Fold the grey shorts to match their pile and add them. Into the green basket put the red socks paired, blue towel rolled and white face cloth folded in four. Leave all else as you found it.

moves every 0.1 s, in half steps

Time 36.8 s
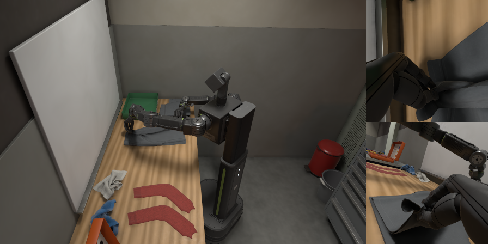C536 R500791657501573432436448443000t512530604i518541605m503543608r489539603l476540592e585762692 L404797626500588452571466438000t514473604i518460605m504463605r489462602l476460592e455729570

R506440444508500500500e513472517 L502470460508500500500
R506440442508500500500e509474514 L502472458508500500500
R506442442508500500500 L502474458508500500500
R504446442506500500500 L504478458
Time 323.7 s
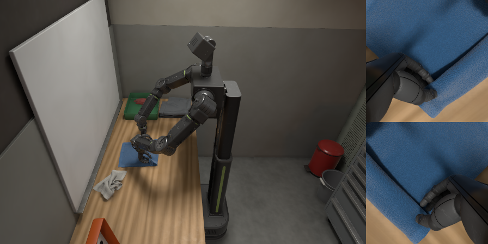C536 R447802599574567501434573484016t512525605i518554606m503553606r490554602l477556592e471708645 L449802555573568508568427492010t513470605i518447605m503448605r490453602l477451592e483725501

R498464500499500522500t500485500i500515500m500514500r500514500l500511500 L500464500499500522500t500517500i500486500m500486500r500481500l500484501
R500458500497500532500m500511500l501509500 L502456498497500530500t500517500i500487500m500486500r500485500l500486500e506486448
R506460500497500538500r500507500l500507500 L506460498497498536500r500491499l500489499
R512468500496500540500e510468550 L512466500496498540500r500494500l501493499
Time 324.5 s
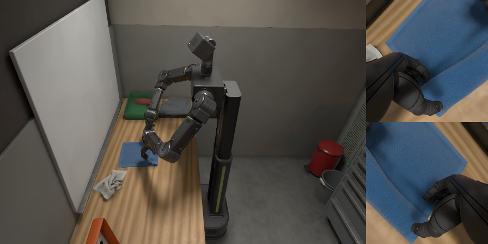C536 R449793599542591499411541482045t512510605i518568606m503569606r490568603l477571592e476701661 L452793555542591506591459494045t513489605i518432605m503432606r489432602l477430592e489724486

R534494501498500542500 L536494501498500542500
R534496501498500542500 L534496503498500540500
R532500501498500542500e543530524 L532500501498500540500
R532502501496500542500 L532504501496500540500
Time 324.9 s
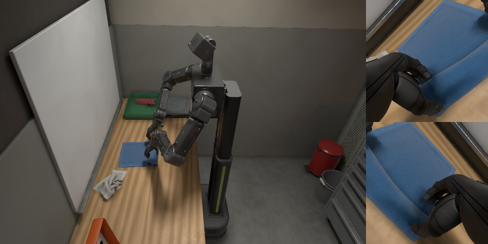C536 R454793599519598498403518482045t512510605i518568606m503569606r490568603l477571592e483705667 L456793555519598505598481494045t513489605i518432605m503432606r489432602l477430592e496727482

R530504501496500540500 L530506501498500540500
R528506499497500538500 L530506503498500538500e534518499
R524508501499500532500 L526506501499500532500
R518508499499500526500 L520506501499500524500
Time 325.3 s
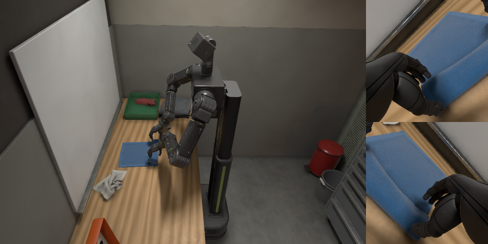C536 R458794600497600497402497482046t512510605i518568606m503569606r490568603l477571592e490711669 L460794556497600503600503495045t513489605i518432605m503432606r489432602l477430592e503730481

R512504498499498516500 L512506500499500516500
R508502498 L508504500
hold
R502500500500500502500
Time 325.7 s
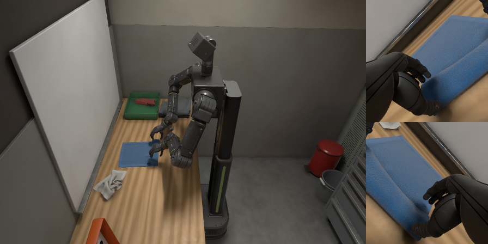C536 R459795600490599496402490481046t512510605i518568606m503569606r490568603l477571592e493713669 L462795556490599503599510494045t513489605i518432605m503432606r489432602l477430592e505731482

hold
hold
hold
Li500499500
Lt515493500i500490500m500495501r500499500
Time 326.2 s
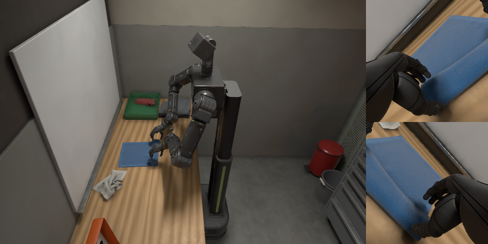C536 R459795600490599496402489481046t512510605i518568606m503569606r490568603l477571592e493713669 L462795556490599503599510494045t513489605i518432605m503432606r489432602l477430592e505731482

Lt537474493i501474495m500481501r499490500l499496499
Lt544455480i503459485m500460495r498473497l496488496
Lt528443466i504462480m500450483r497458488l492475488
Lt497445462m501461479r497464485l492475485
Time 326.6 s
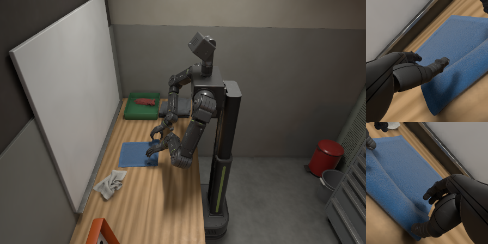C536 R459795600490599496402489481046t512510605i518568606m503569606r490568603l477571592e493713669 L462795556490599503599510495040t562438580i521388590m503384597r487396596l471411585e505731482

Lt486465475i502489490l494481485
Lt489484489i501494494m500493493r499491492l497490490
Lt496495496r499493493
Rt501500500 Lt497498500m500499499
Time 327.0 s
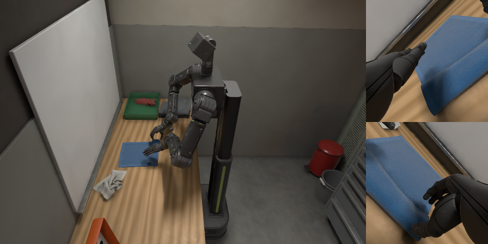C536 R459795600490599496402489481046t512510605i518568606m503569606r490568603l477571592e493713669 L462795556490599503599510495025t549413562i523380582m503372586r485380584l467397572e505731482

Rt515508500i500510499m500504501r500501500
Rt537527493i502525495m500518501r499510500l499503499 Lt498500501
Rt544545479i504543483m500539495r498527497l496512495
Rt528557466i504539478m500550483r497541488l493522490 Lt501500500
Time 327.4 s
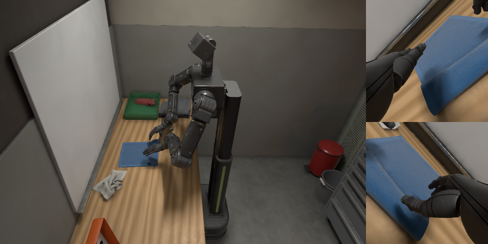C536 R459795600490599496402489481045t556543593i520603596m503598605r488588602l474578589e493713669 L462795556490599503599510495025t547413562i523380582m504371586r485379582l467397572e505731482

Rt497555462i503524483m500540479r497536485l492525484 Lt499500500
Rt487535475i501510491l494518487 Lt501500500
Rt488515489i501504495r499508493 Lt498499500
Rt494504498r499505494l499505495 Lt496499500
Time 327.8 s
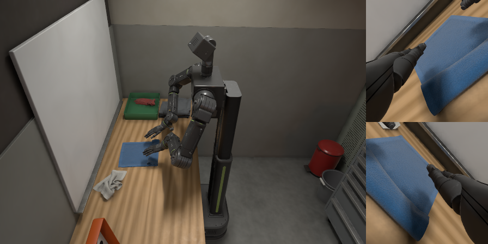C536 R459795600490599496402489481025t549586562i523619582m503628586r486617587l467601575e493713669 L462795556490599503599510495025t547413562i523380582m504371586r485379582l467397572e505731482

R504500498t497501501r499505494 L502500500500500502500t498499500
R508508498500500504500l500501498 L506508502500500506500t501501500
R514518495498500510500i500500501l500501499 L510518504500500512500t502501500
R522530495497500518500r500501499 L516532507499502518500
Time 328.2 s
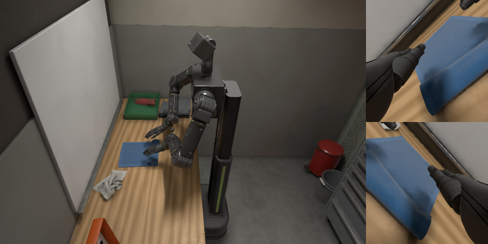C536 R460796599487599495403486481025t547587563i523620581m503628586r485621582l467603572e494714669 L462796556486599503599514495025t546413562i523380582m504371586r485379582l467397572e506732482

R528540493497500522500i499500500e523538481 L520542509499502522500
R530546493497500526500 L522548509499502526500
R530550493497498526500 L522552507499500526500
R528554495497498526500 L520552505501502526500
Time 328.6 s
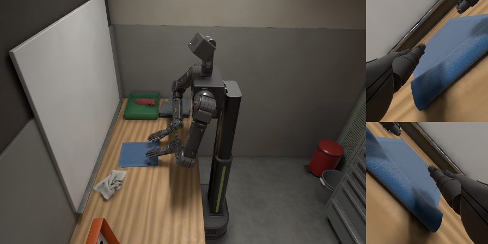C536 R464804598473596494406472481025t547587563i522620581m503628586r485622582l467603572e498721665 L465804557472596502596528494025t546413562i523379582m504371586r485379582l467397572e511736487

R528554497497498524500 L518554503501502524500e521520537
R524552497497500518500 L516552503499502518500e513516535
R520548499i501500500 L514546503
R514542501 L510538500500500504500
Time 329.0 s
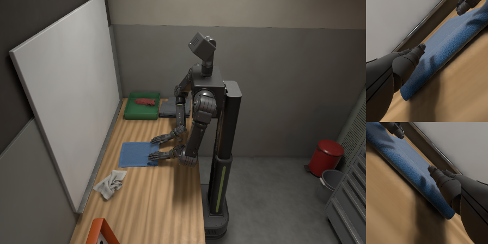C536 R467813598463593492409463482025t547587563i522620581m503628586r485622582l467603572e503728660 L467813558463593502592537493025t546413562i523379582m504371586r485379582l467397572e514739492

R510532500 L508528498
R508518500 L504516498
hold
hold
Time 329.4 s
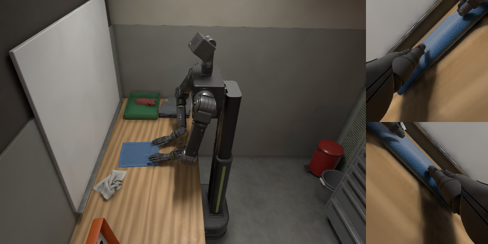C536 R468816598463593492409463482025t547587563i523620581m503628586r485622582l467603572e504730657 L467816558462593503592538493025t546413562i523380582m504371586r485379582l467397572e514740494

hold
R494500500 L496500500
R488500500 L490500500
R478498499 L480500499
R472498497e482494493 L474498497
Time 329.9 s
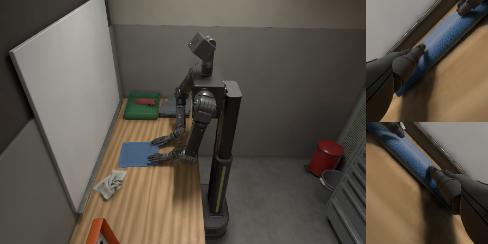C536 R466816598463593492409463482025t547587563i523620581m503628586r485622582l467603572e504730657 L465816558462593503592538493025t546413562i523380582m504371586r485379582l467397572e514740495

R468498497 L472498497
R468498497 L472498497
R468498499 L472500497
R468498499 L470500499
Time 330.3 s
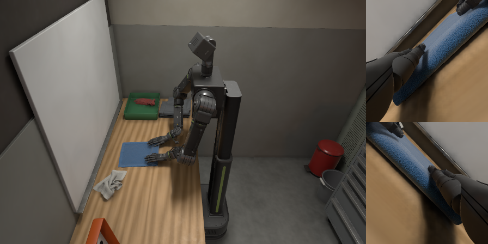C536 R460816598464593492409463482025t547587563i523620581m503628586r485622582l467603572e501729656 L460816557462593503592538493025t546413562i523380582m504371586r485379582l467397572e512739495

R470498499500498500500 L472500499
R472498497 L476498499
R478498497 L482498497
R484498497 L486498499
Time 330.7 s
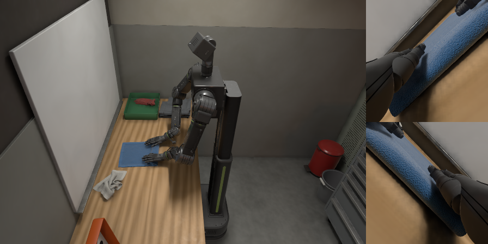C536 R455816597464593492409463481025t547587563i523620581m503628586r485622582l467603572e499728655 L456816557463593503592538493025t546413562i523379582m504371586r485379582l467397572e510739496

hold
L496498500
R500500500
hold
hold
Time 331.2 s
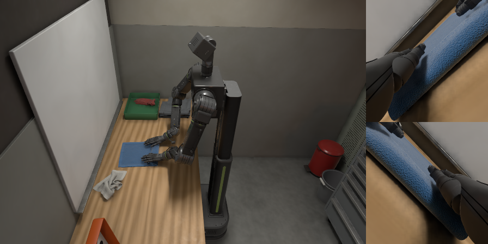C536 R454816597464593492409463481025t547587563i523620581m503628586r485622582l467603572e499728655 L455816557462593503592538493025t546413562i523379582m504371586r485379582l467397572e509739496

hold
R502504500500500502500 L502504500
R502508500 L502510500
R502512500500502504500 L502514500502500502500
R502512500 L502514498
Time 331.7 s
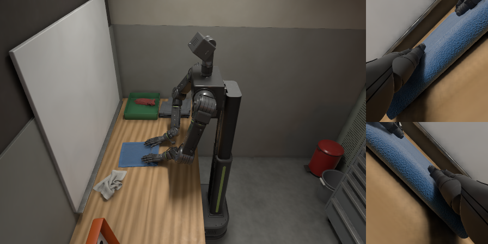C536 R454818597463592492410462481025t547587563i523620581m503628586r485622582l467603572e499729654 L455817557462593503592538493025t546413562i523380582m504371586r485379582l467397572e509739497

hold
hold
hold
hold
R498500498 L498500500
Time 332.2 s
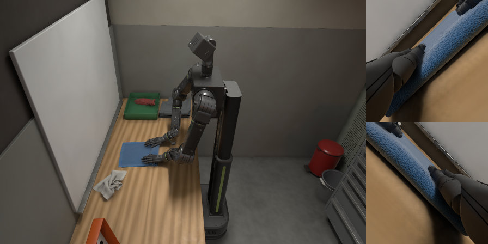C536 R454819597462592492410461482025t547587563i523620581m503628586r485622582l467603572e500730653 L455819557462592503592539493025t546413562i523379582m504371586r485379582l467397572e510739498

R492500498 L492500500
R484500497 L486498499
R480498499e484496491 L480498497500498502500
R478498499 L478498497
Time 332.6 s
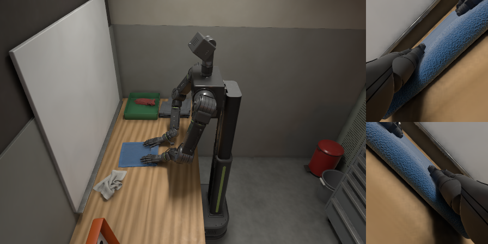C536 R452819597462592492410461482025t547587563i523620581m503628586r485622582l467603572e499730652 L452819557461592503592539494025t546413562i523379582m504371586r485379582l467397572e509739499

R476498499 L478498499e482496507
R478500497 L480498499
R480498497 L482498499
R484498497502498502500 L486500497
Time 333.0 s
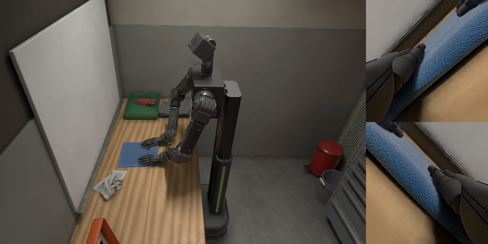C536 R448819597462592492410461482025t547587563i523620581m503628586r485622582l467603572e497729651 L448818557461592503592539494025t547413562i523379582m504371586r485379582l467397572e506738500

R488498500 L490500498
hold
R498500500500500500500 L498498500
hold
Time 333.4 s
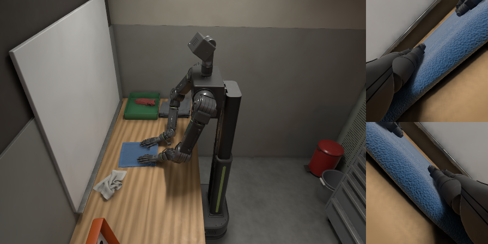C536 R446819597461592493410461481025t547587563i523620581m503628586r485622582l467603572e496729650 L447819557461592503592539494025t547413562i523379582m504371586r485379582l467397572e506738500

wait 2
R496498498 L496498500
R490498498 L490498498
R482496497 L482498497
R476496499 L478498497
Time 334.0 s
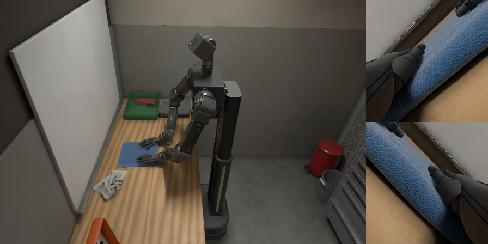C536 R445819596462592492410461481025t547587563i523620581m503628586r485622582l467603572e495729650 L446818557461592503592539494025t546413562i523379582m504371586r485379582l467397572e505738500

R472496499 L474496499
R470496499 L472496499
R470496497 L472496497498502500500
R470496497498502500500 L474498497
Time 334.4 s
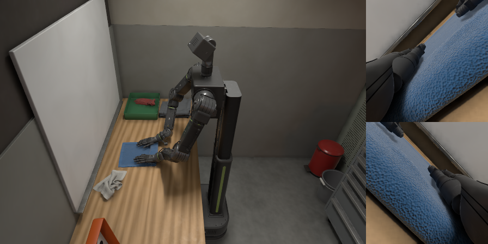C536 R440818596462592492410461481025t547587563i523620581m503628586r485622582l467603572e494729648 L441818557461592503592539494025t547413562i523380582m504371586r485379582l467397572e503737502

R472496497 L476496497
R474498499 L476496497
R480498499 L480496497
R486498499 L486498499
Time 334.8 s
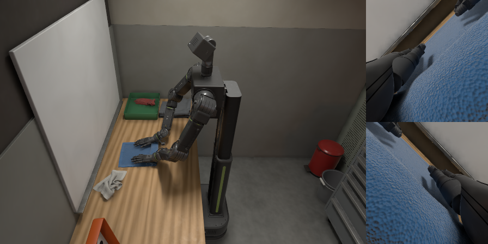C536 R435818596462592492410461482025t547587563i523620581m503628586r485622582l467603572e492729647 L436818556461592503592539493025t546413562i523380582m504371586r485379582l467397572e501737503

hold
L498498500
R500498498
hold
hold
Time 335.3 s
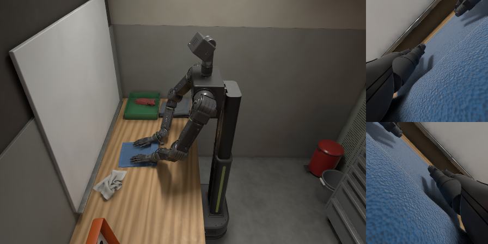C536 R434818596462592492410461482025t547587563i523620581m503628586r485622582l467603572e492729646 L435818556461592503592539493025t547413562i523380582m504371586r485379582l467397572e501737503

hold
R508480500e491488514 L508484500
R516464501 L516468501
R532458503 L534462501502498502500
